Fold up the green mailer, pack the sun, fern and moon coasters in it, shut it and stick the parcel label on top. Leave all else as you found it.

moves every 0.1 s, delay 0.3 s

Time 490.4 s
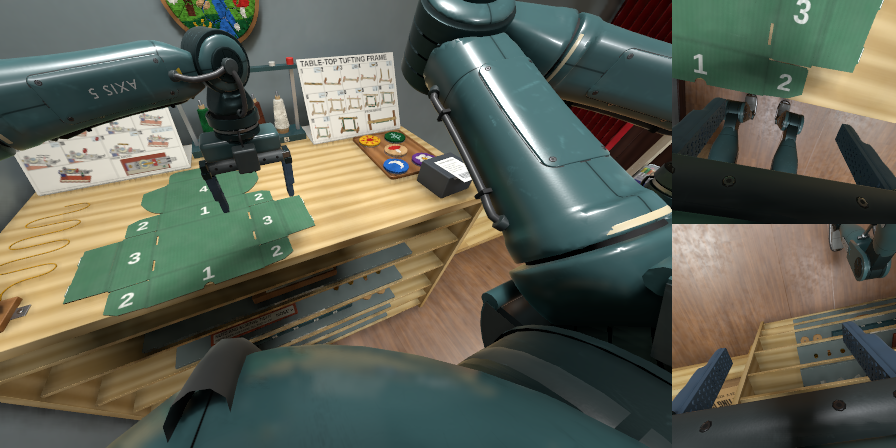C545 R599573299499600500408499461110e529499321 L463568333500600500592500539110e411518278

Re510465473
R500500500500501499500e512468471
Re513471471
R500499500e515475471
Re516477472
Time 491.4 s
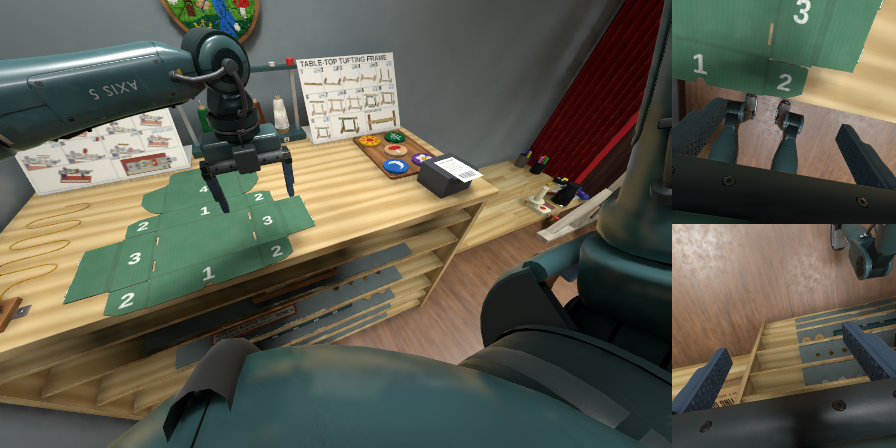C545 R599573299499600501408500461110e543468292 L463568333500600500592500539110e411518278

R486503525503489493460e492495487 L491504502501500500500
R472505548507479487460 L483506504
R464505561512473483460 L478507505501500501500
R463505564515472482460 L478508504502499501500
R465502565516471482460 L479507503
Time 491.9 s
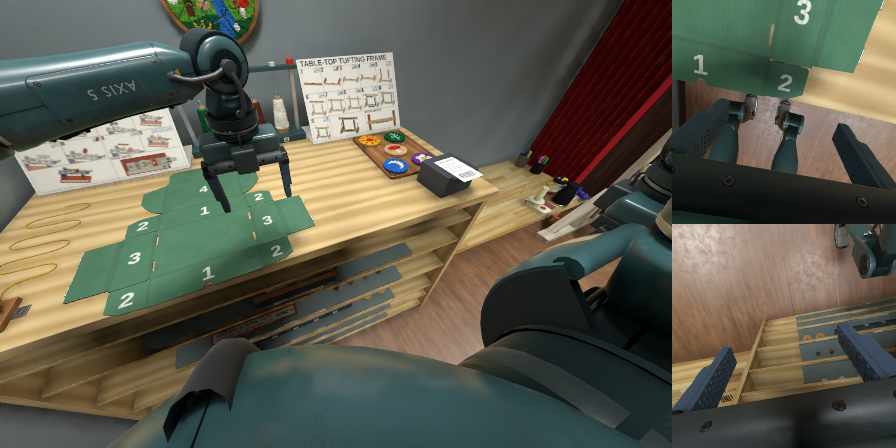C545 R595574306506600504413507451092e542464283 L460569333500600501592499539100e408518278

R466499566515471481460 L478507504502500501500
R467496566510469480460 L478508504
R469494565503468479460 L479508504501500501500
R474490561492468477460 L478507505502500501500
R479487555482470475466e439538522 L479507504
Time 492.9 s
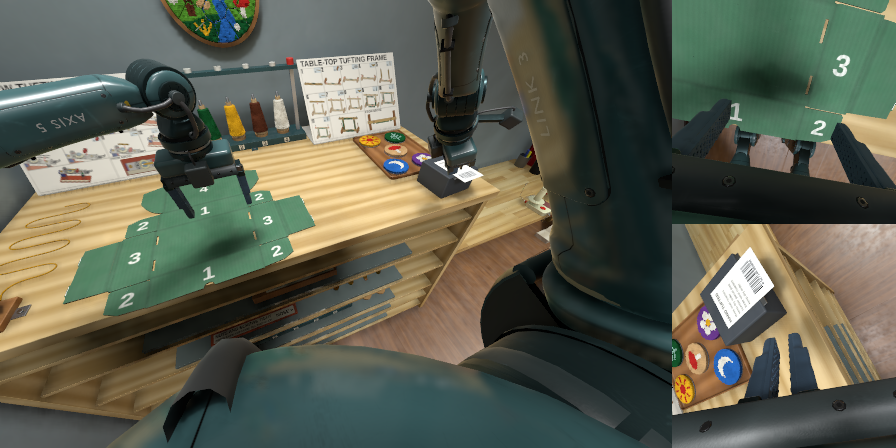C545 R567567368545584531521524405002e508485297 L437576337497600507592500539100e397523271

R504477517463492472500e504541534 L478508504502500501500
R505476515463494472500e508544533 L479507504502500501500
R504474513464496471500e511547531 L479507504
R503474513464497470500e514549528 L479507504501499501500
R502473513465498469500 L479507504502499501500
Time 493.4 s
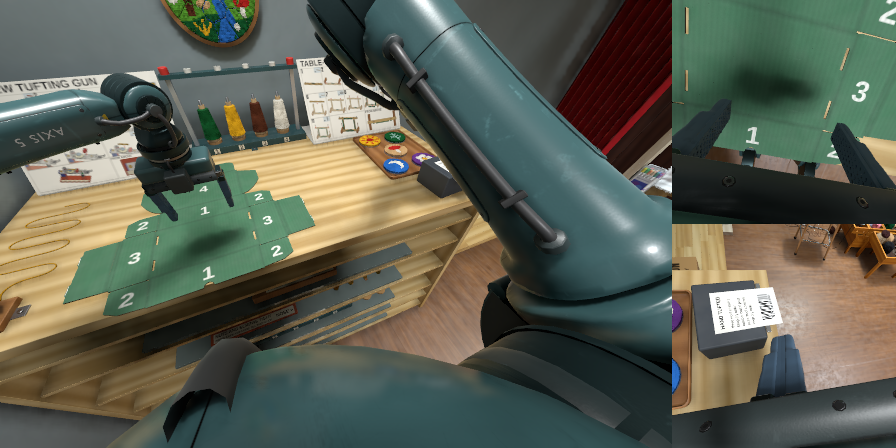C545 R569555379580560492531448421000e508506314 L426580339496599510592499540100e392525267

R500473512466500467500 L478507504502500501500
R497473511467502466500 L478508504502500501500
R493473511469503464500 L479507504
R489473511472504463500 L479507504502500501500
R483475510475505461500 L479507504
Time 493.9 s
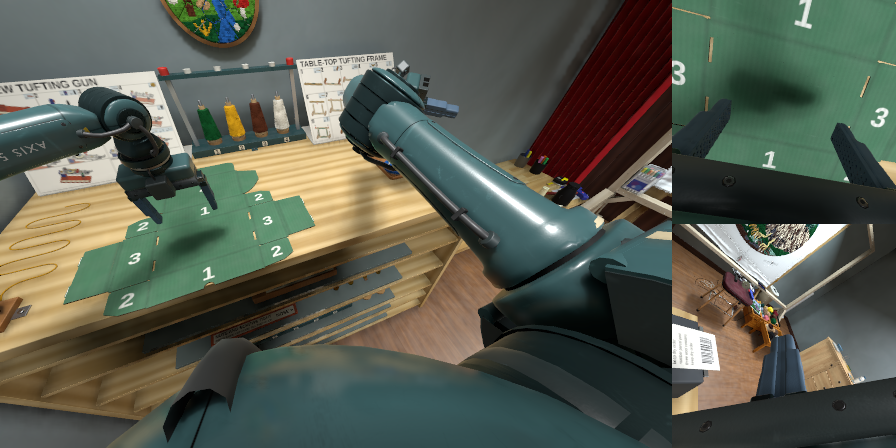C545 R569541386597496475488405472000e516533326 L414584341495599512592500540100e389528265

R478478509478506459500e504531498 L479507504502500501500
R471482506483506457500e502528496 L482506503
R465485503488506455500e504528495 L487505502
R457490499493505454500e508530497 L494502502
R453495497498505454500e515533496 L498501501
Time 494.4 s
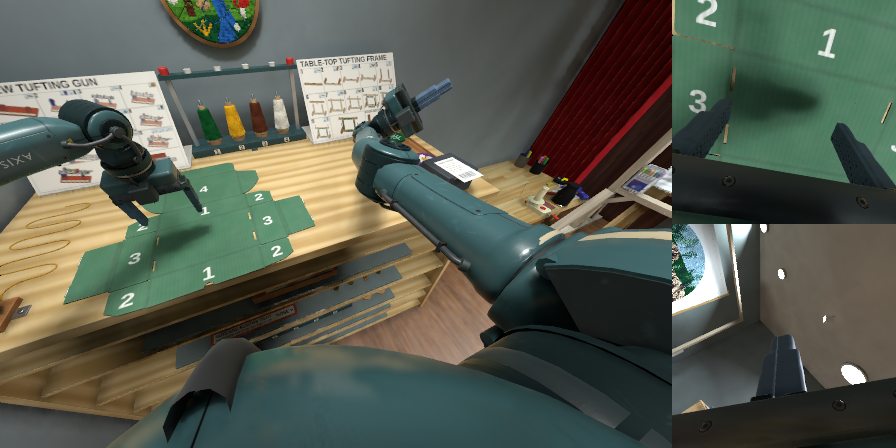C545 R560527391565426485428433517000e519551326 L403588343493599515592500540100e387530262

R449501493504504454500e525534497
R447506490508502454500e532530500
R444511487512500454500e536518502
R445515485515500455500e536507505
R447520484518499457500e535497508
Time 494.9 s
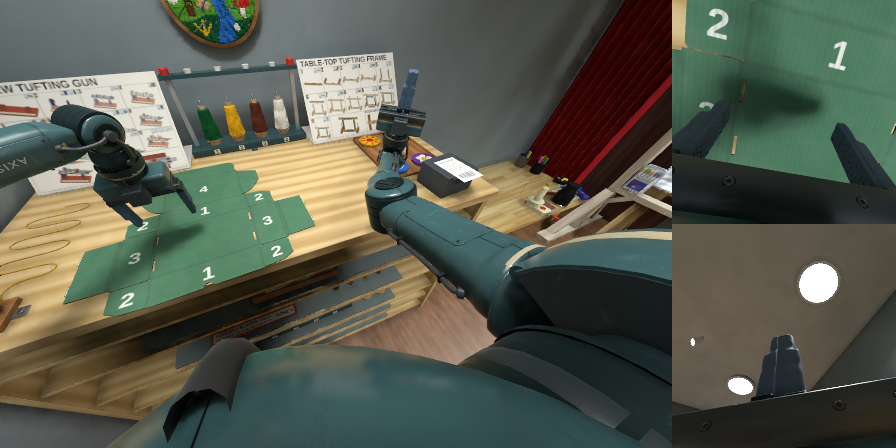C545 R535525389487402486405509529000e529568324 L401589344493599515592500540100e387531262

R449524483521498458500e532489509
R454528482524498460500e526485509
R460530483527499462500e521484507
R469533484531500464500e522488505
R479537486534500468500e524492504
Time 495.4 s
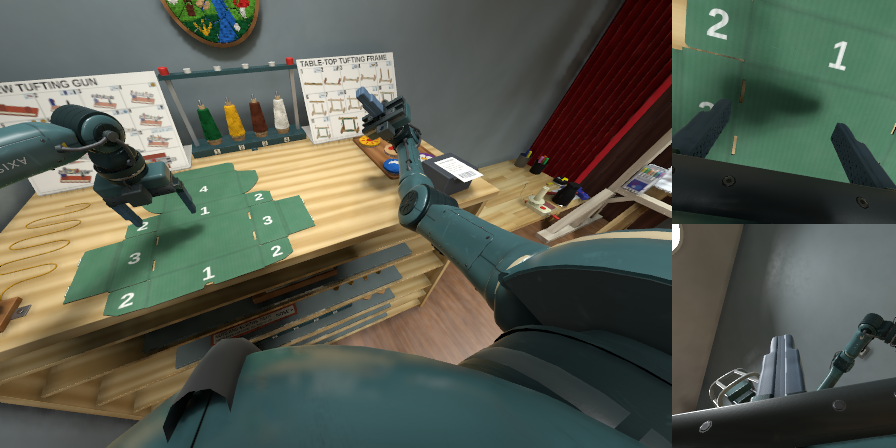C545 R506535381423449461436565541000e545566328 L401589344493599515592500540100e387531262

R492540489538499473500e531496499
R504541491541499477500e539501496
R517543493543498481500e544508490
R526543496542497483500
R528537499536498485500
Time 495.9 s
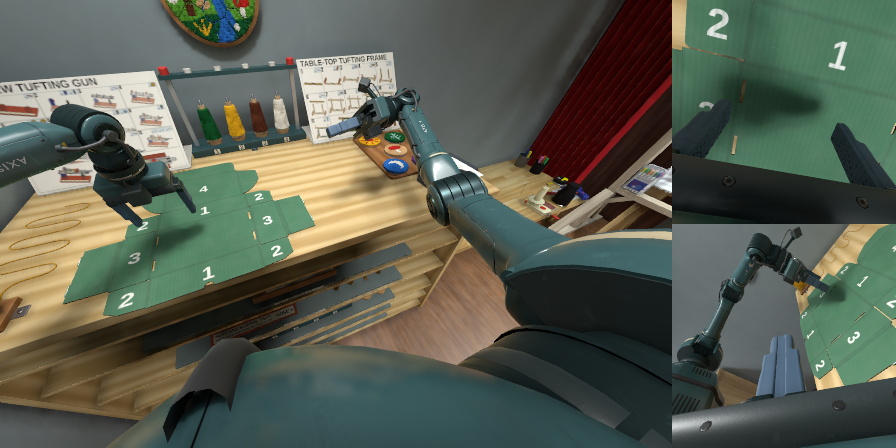C545 R495556374415527454473553580000e560563329 L401589344493599515592500540100e387531262

R523527500528499488500
R513515500516499493500
hold
R500500500 L500500500
R500499500
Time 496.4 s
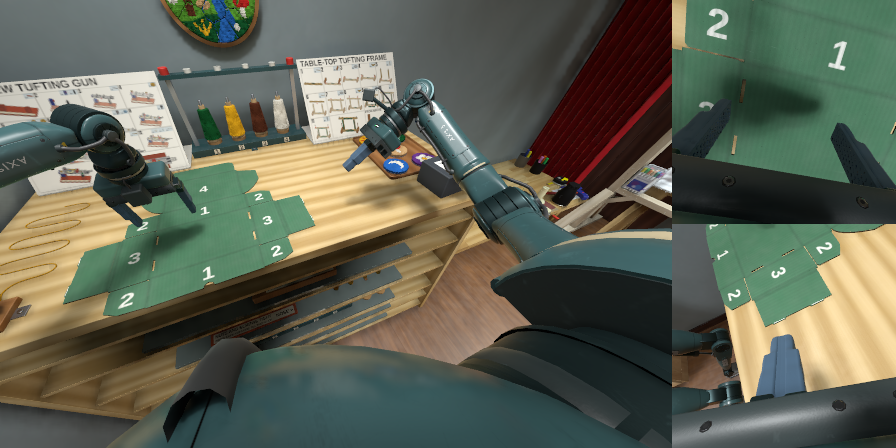C545 R506575372430570483478501597000e578568321 L401589344493599516592500540100e386531263

hold
hold
R497504502 L497514505
R495508504499501502500 L494527510
R493510506499502502500 L494535510
R494510505500502502500 L495533508
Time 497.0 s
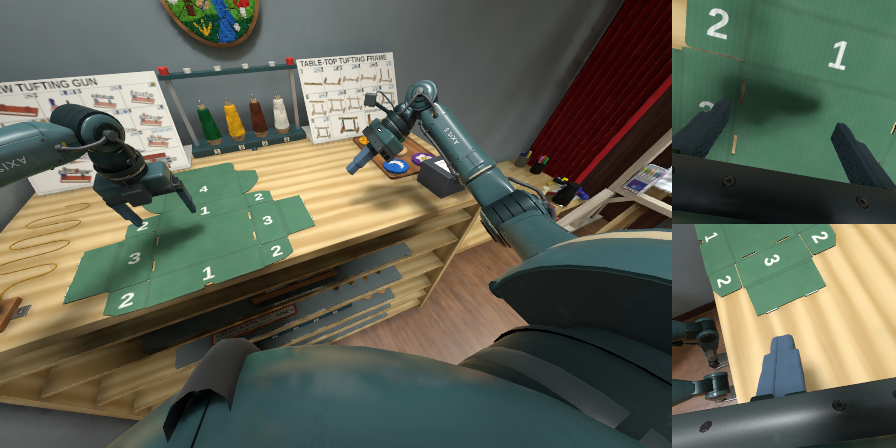C545 R507575373431570484477500597000e578568322 L401589344493599516592500540100e387531263

R494510505500501502500 L498525504
R494510505499501503500 L499517501
R493509505499502503500 L500512500
R493510505500502502500 L500513500
R493511506500501502500 L500514500
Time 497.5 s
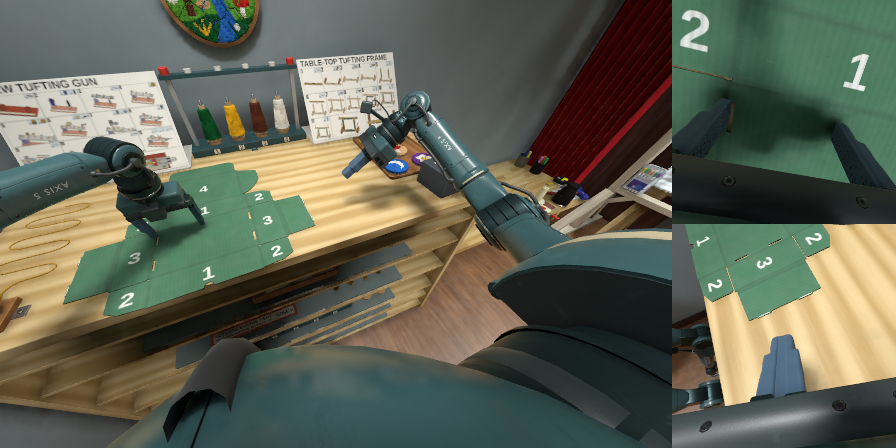C545 R504580375428568485480500598000e576571321 L398605348493599515592500540100e390539266

R493511506500501502500 L502514499
R493511506499501502500 L512514496
R493511506499502502500 L525514492
R493510507499502503500 L537514490
R494511507 L539514489e503501503
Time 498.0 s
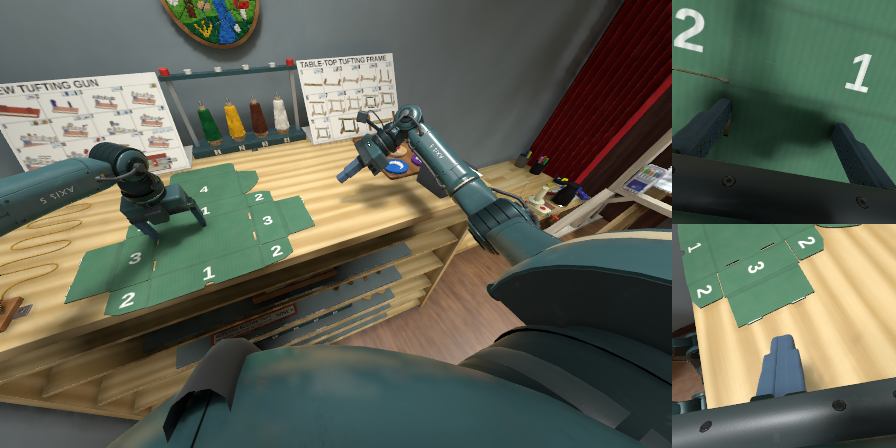C545 R500585378424564487482499598000e573573321 L398605348493598517591500540100e389539266

R493510506500501502500 L538514488e504500504
R493510506500501503500 L538515488
R494510506499501503500 L539515488498502499500
R494511506499502502500 L539515488
R493511506500502502500 L538515487
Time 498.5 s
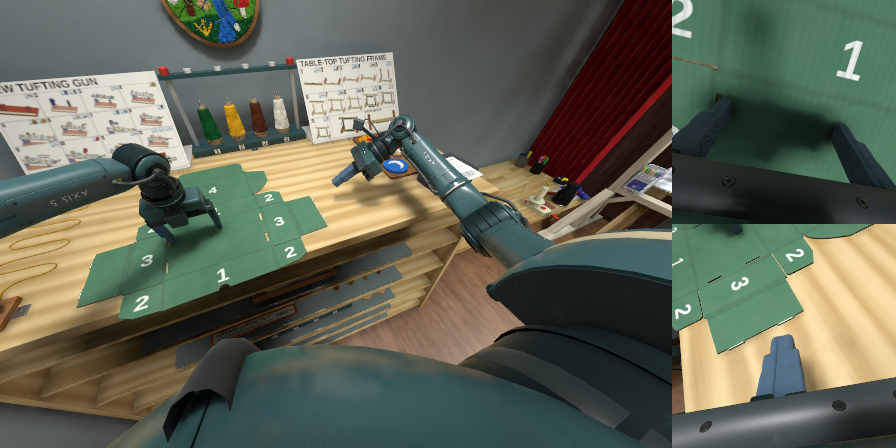C545 R497590381421561488484499599000e570575321 L413604345492598518591500541100e390536267

R493511506500501502500 L539515487
R494511506499501502500 L538515488
R494510505499501502500 L535515489
R495509505500501502500 L533515488
R496507505500501502500 L526515490
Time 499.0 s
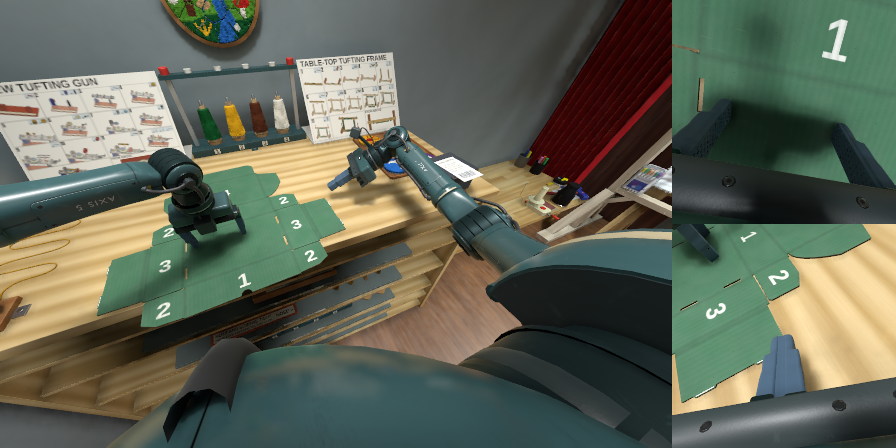C545 R493595383418557489486500599000e566577321 L431604341492598518592500540100e394536270

L518515492
hold
R500501501
hold
hold
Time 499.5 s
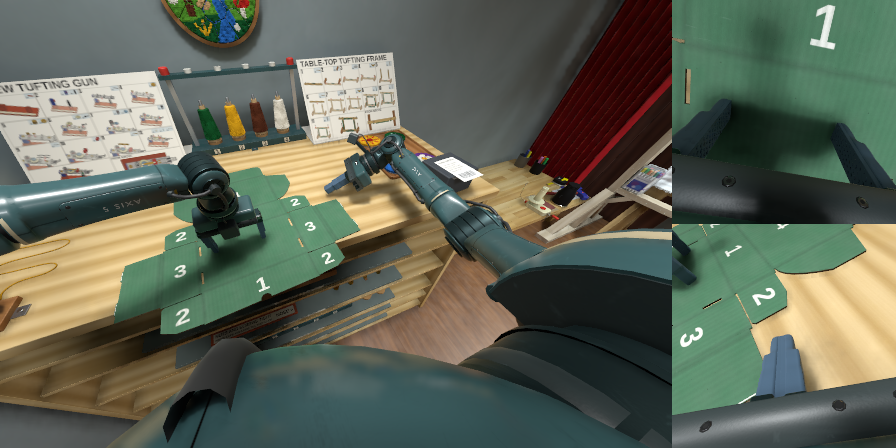C545 R491598385417554490488500599000e564577321 L441604338492598518592500540100e397535273

hold
hold
R500502502
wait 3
L505512496
L507510495498502499500
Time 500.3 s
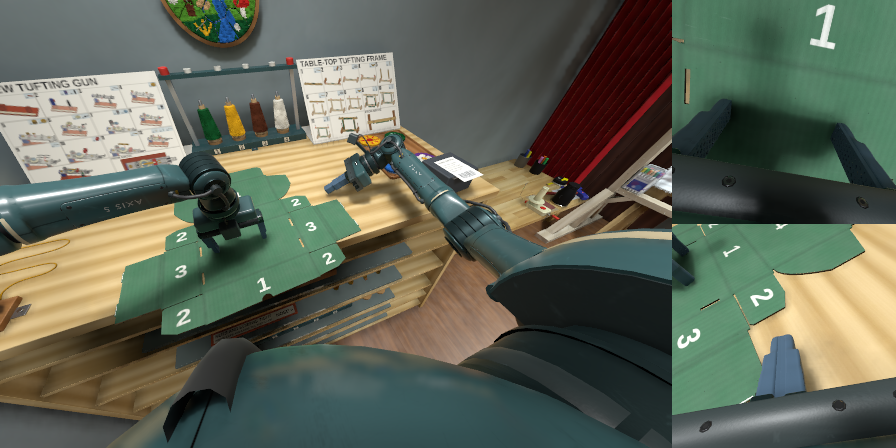C545 R491598385417554490488500599000e564577321 L441604338492598518592500540100e397536273

L517509493498504499500
L528509490498506499500
L535510489498506499500
L532510490498506499500
L522510492
hold
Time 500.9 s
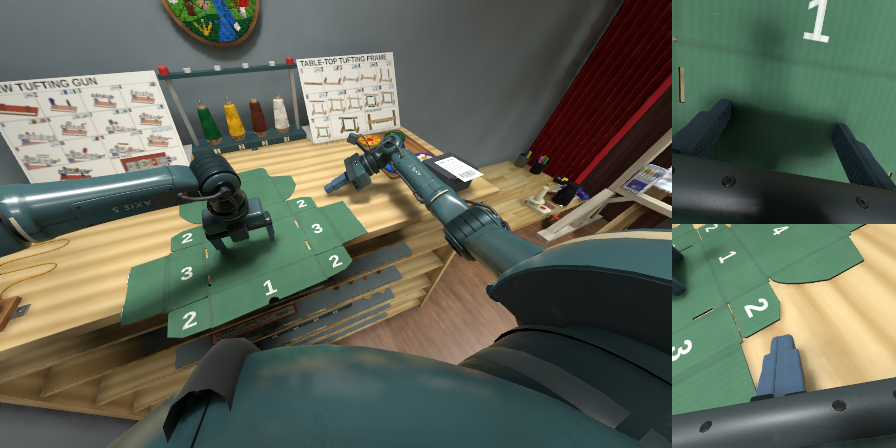C545 R491598385417554490488500599000e564577321 L450604335493598518594500535100e400535275

hold
hold
L504508497
L504507497499502500500
L503507498499505500500
L502507499499508500500
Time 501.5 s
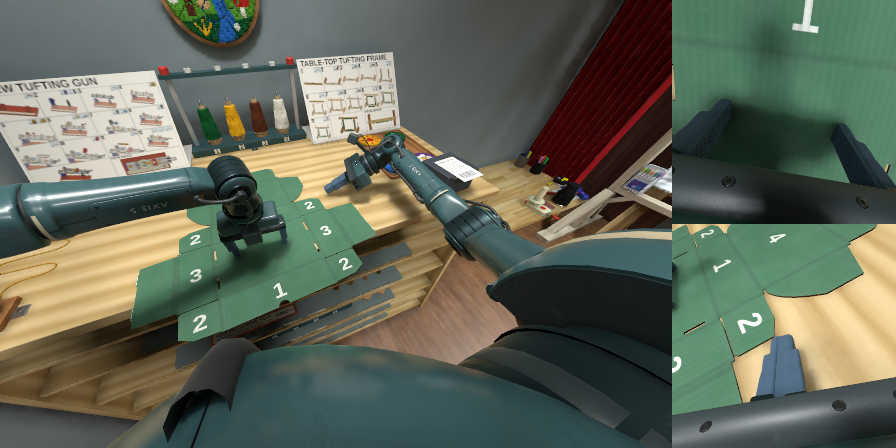C545 R491598385417554490488500599000e564577321 L454604334494598518595500532100e402535276

hold
L500506500499502500500
R499500500 L500500499501494500500
R498499500 L499493496503486501500
R498499499 L495491479506488502500
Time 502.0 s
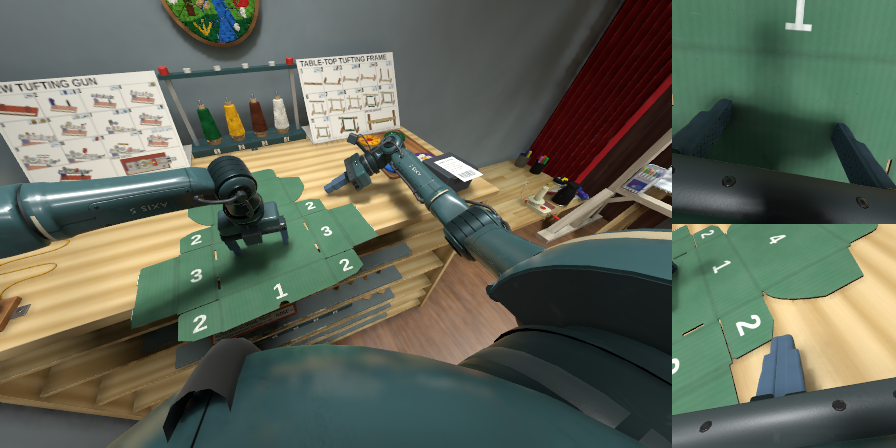C545 R491598385417554490488500599000e564577321 L455604334495598518596500526100e402536276

R497498499 L490494461508495503500
R497499499 L488498451509500504500
R497499499 L489500452509500504500
R498499499 L496503463509500505500
R497499499 L503508476509500505500
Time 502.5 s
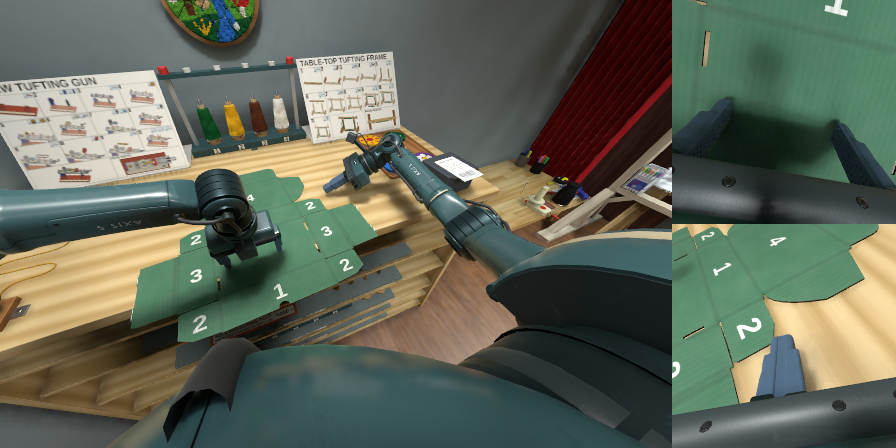C545 R490597385417554490488500599000e564577321 L452602320489595527592500539100e394532270

R497499500 L505512488507500503500
R497499500 L502515496504500501500
R497499499 L500515500
R495500499 L500513502
R484504497499500503500 L500507502
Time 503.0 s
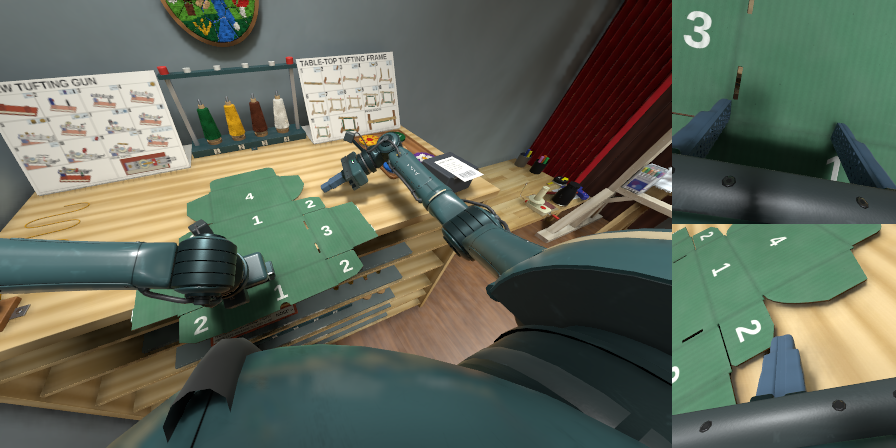C545 R488597384417554490488500599000e563577321 L452606308483590541592500539100e392534268

R472508496499500506500
R465507496499500510500 L499501500
R465503496499501512500
R465501496498501512500
R467501496499500510500 L500500500
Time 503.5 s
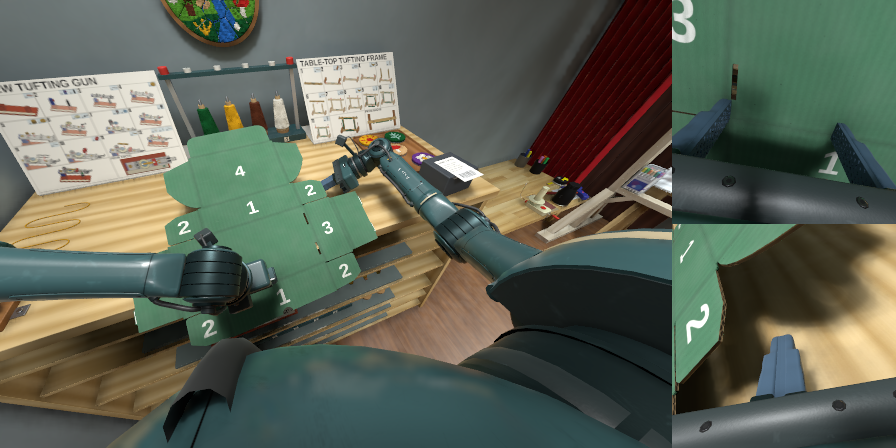C545 R478599383413547489487500599000e557580321 L452609309483590541592499539100e392536268

R479500498499500506500 L500493500
R492500498 L499486503
R500500500 L495480512
L489481525
L484489539502500501500
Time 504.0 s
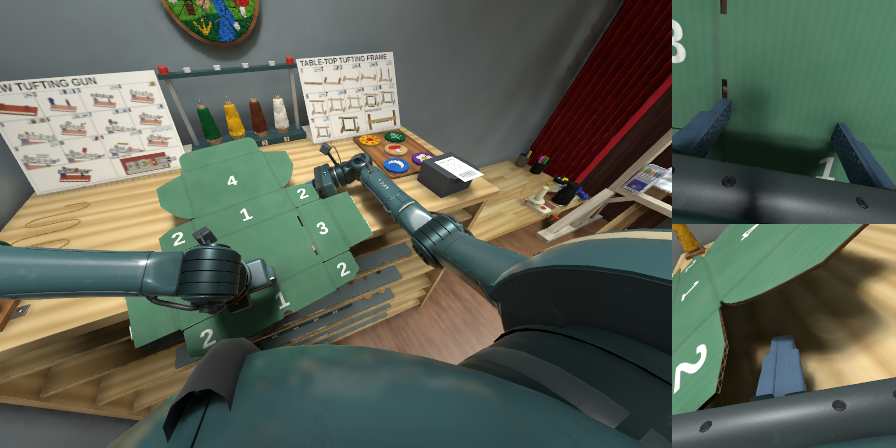C545 R465599381407534488488501599000e549582320 L452606309483590540592499539100e392534268

L481498544503500502500e502497502
Re497500499 L487508531504500502500e503502503
R500499500 L495514512505500502500
R500495498500500501500 L500515501506500502500
R501487496500499502500 L500513499506500503500
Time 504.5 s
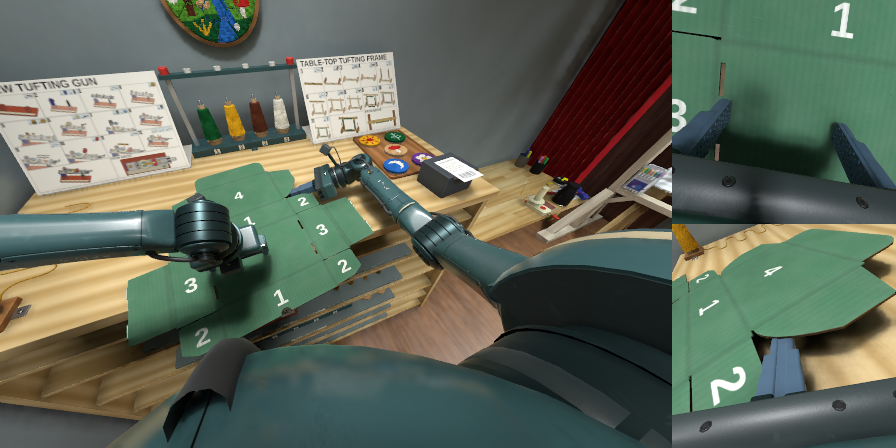C545 R466599381407534488488500599000e549582319 L444603326481588543592500540100e392531268

R503482493500498503500 L500515499506500502500
R504477490500496503500 L500516499505500502500
R505476487499494503500 L500516499505501502500
R505479486499494503500 L501516498504501501500
R503486491499496503500 L501517498501501500500
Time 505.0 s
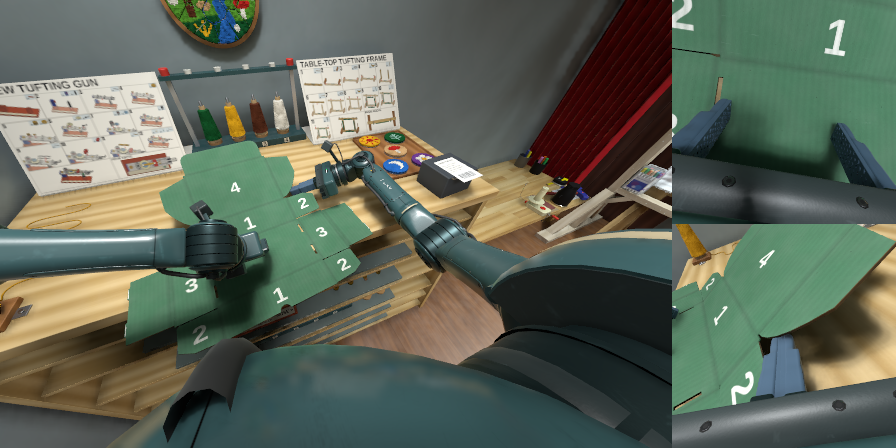C545 R467593379406532486485500599000e551583319 L444604327476580555592500540100e392534269

R500493497
hold
hold
R490490485500489501500 L501518498501502500500
R485484469500479501500 L502519498505502502500
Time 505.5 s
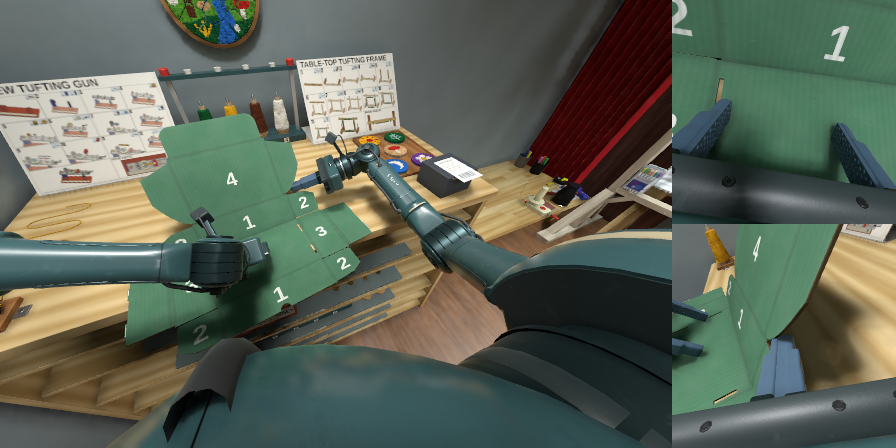C545 R469588374407530480479500598000e554583319 L444604327473576560591500541100e393535270

R491485462499479501500 L503520496506503502500
R503491465499485501500 L504520496503504501500
R514500471499490500500 L501520496499502499500
R515509475500492499500
R513514479501495497500
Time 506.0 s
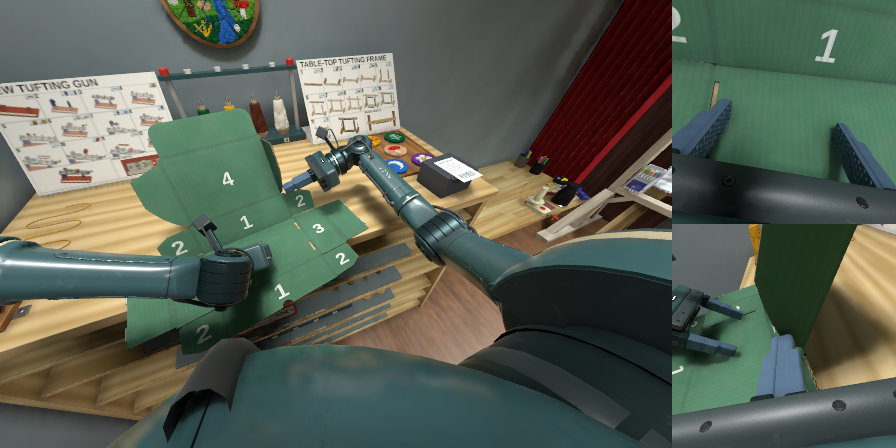C545 R467582361414529458456499590000e551581321 L444604327469566569592500540100e395537272

R510517483502498495500e514512489
R508519487505500490500e513507492
R506520491508500486500e512501498
R504519494509500484500
R502519495508499485500
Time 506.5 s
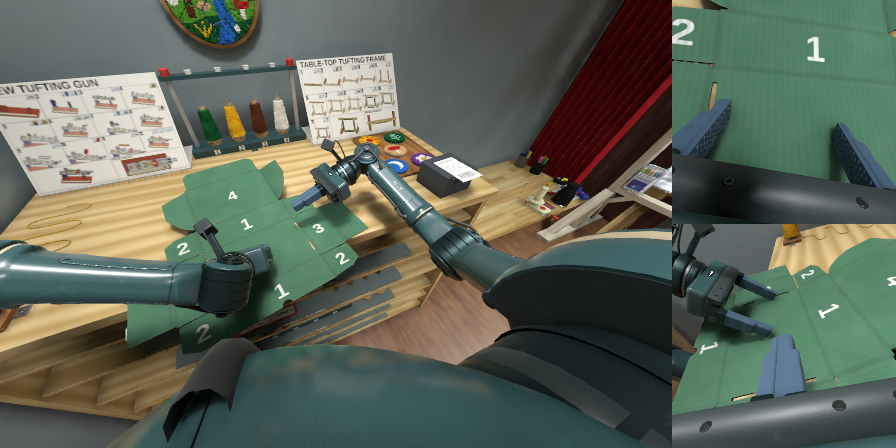C545 R474588350420538454450500586000e559587316 L445604327470565570592500539100e395537272

R502516497506499488500
R502514498505500491500
R501508499503500495500
hold
hold
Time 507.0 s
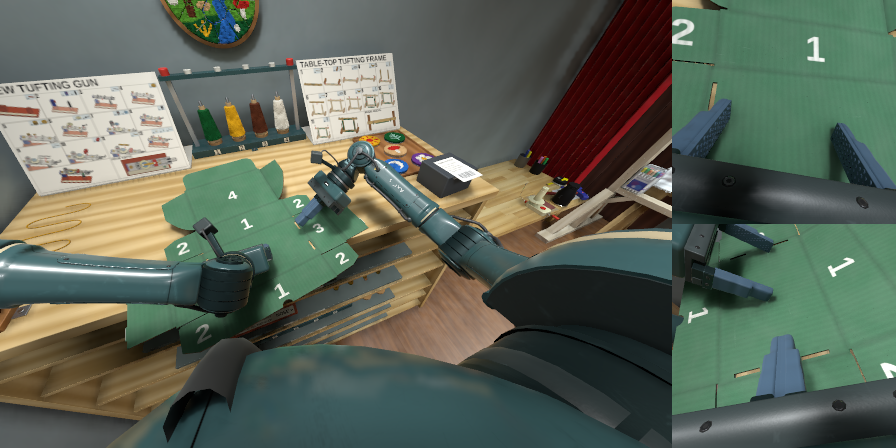C545 R476596347432561460450499586000e563585317 L445603327470565570592500539100e395537272

hold
R499501502
hold
R498501502
R498501502499500499500
R498502502
hold
R499502501500500500500
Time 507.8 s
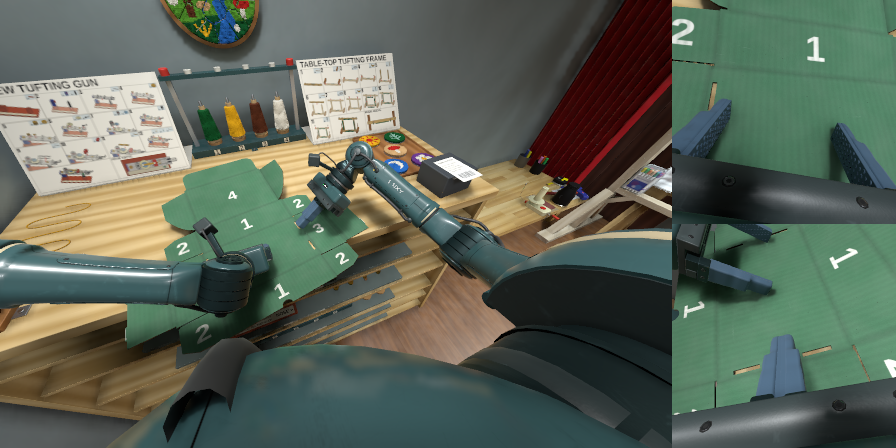C545 R476597347433563461449500586000e563585317 L445603327470565570592500539100e395537272

R499500502500500501500
R498496503498500503500
R497491505496500507500
R496486507493500511500
R495484509492500513500
